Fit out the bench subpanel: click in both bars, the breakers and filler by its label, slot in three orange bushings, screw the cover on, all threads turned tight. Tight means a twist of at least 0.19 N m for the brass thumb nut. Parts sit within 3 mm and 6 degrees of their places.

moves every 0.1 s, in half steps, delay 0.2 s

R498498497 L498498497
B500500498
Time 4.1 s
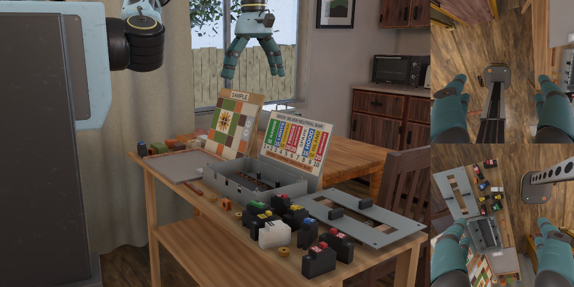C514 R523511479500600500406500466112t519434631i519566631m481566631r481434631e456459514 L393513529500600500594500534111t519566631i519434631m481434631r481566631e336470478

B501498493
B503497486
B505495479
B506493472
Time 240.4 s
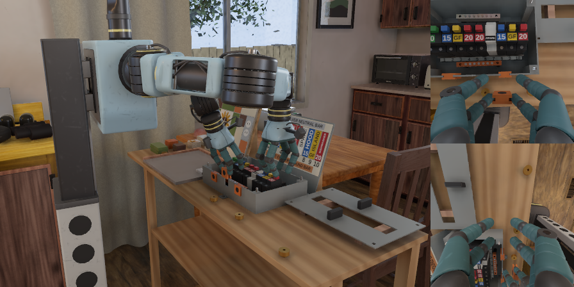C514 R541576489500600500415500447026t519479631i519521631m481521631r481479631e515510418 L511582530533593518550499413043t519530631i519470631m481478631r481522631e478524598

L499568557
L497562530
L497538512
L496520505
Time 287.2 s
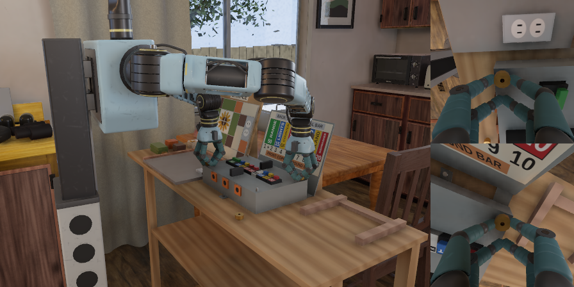C514 R565597532500600499582500442018t517483630i519518630m481505626r481496625e533516468 L494598571500600500589500546019t518518630i519482631m481495626r481506626e445533630

Ri497458469 Lt500507500i500493500m500487503r500512503
Rt502527485i497458469 L497498500500498500500t500507500i500495500m500485504r500513504
Ri497458469 L502500503500462500500t500503501m500486504r500513504
Ri497458469 L507500507500420500500m500491502
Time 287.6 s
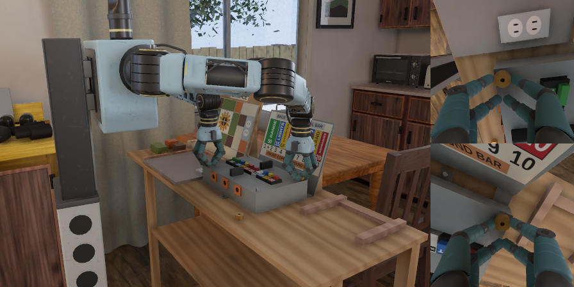C514 R565597532500600500582500442018t517483630i519518630m481505626r481496625e533516468 L494597571500600500592500539031t518524630i519476631m481488627r481513628e446533630

Ri496458469 L510500510500390500500m500494501r500505501
Ri496458469 L510498515502374499500m500497501r500503501
Ri496458469 L507498517502370499500m500498501e490512500
Ri496458469 L506498518500368500500
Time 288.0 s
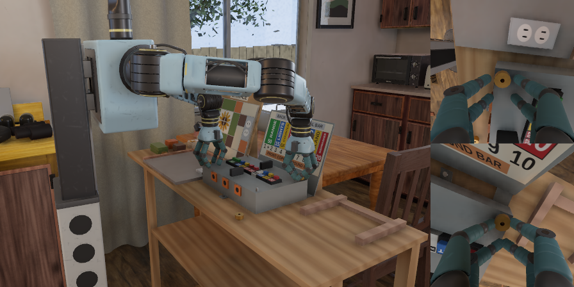C514 R565597532500600500582500442018t518483630i519518630m481505626r481496625e533516468 L495597572500600500574501567034t518526631i519475631m481477630r481523631e445534630

Ri496458469 L502498520499366498500r500501500
Ri496458468 L497498520500372500500
Ri496458468 L488498514500406500500
Ri496458468 L478498504
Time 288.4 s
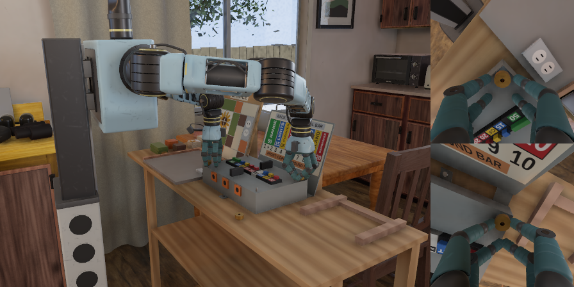C514 R565597532500600500582500442018t518483630i519518630m481505626r481496625e533516468 L497597575500600500502500600034t518525631i519475631m481475631r481525631e442537630

Ri496458468 L463498497
Ri496458468 L462498495
Ri496458468 L490500500
Ri496458468 L522500504
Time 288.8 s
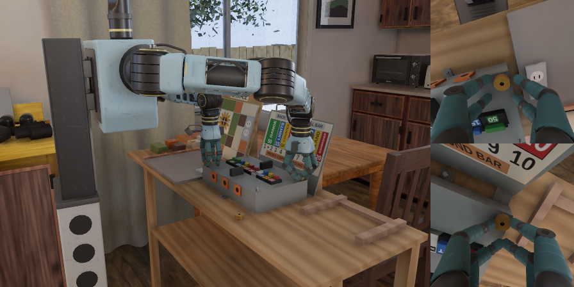C514 R565597532500600500582500442018t518483630i519518630m481505626r481496625e533516468 L493597576500600500471500596034t518525631i519475631m481475631r481525631e439538631

Ri496458468 L533500506
Ri495458468
Ri495458468
Ri495458468
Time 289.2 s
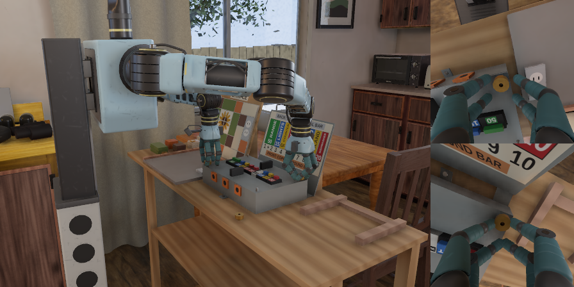C514 R565597532500600499582500442018t518483630i519518630m481505626r481496625e533516468 L495597576500600500471500596034t518525631i519475631m481475631r481525631e440538630

Ri495458468
Rt502527486i495458468
Ri495458468
Ri495458468
Ri495458468
Ri495458468 L497500500
Ri495458468
Ri495458468
Ri495458468
Ri495458468
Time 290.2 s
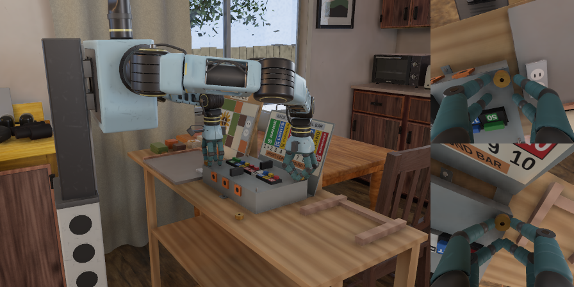C514 R565597532500600499582500442018t518483630i519518630m481505626r481496625e533516468 L496598577500600500471500596034t518525631i519475631m481475631r481525631e441538630

Ri495458468
Ri495458468
Ri495458468 Lt500487500i500512500m500512500r500488500
Ri495458468
Ri495458468 Lt500494500i500509500m500509500r500491500
Ri494458468 Lt500491496i500514495m500513495r500487495
Ri494458468 Lt500480489i500531484m500526485r500474485
